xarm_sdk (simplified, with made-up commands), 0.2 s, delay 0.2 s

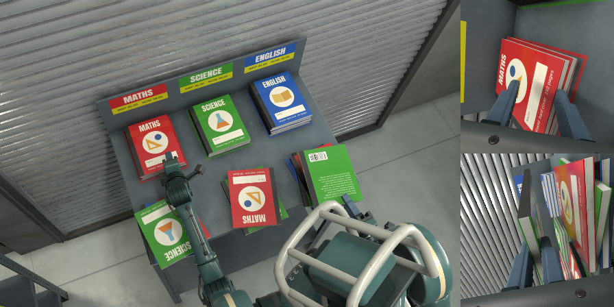R 313 -250 981, 100 8 -1, -1 -1 -100, 12. L 646 207 942, 81 -8 -58, -58 2 -81, 46. Base. Camera -15 287 2302, 41 -18 -90, -37 -93 2
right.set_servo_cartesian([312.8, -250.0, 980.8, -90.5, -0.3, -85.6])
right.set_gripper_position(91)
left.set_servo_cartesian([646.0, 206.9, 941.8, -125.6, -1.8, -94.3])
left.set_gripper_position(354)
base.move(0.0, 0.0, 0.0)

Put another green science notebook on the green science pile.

right.set_servo_cartesian([318.2, -250.1, 993.6, -89.4, -0.3, -85.1])
right.set_gripper_position(3)
left.set_servo_cartesian([646.1, 206.9, 942.0, -125.5, -1.8, -94.3])
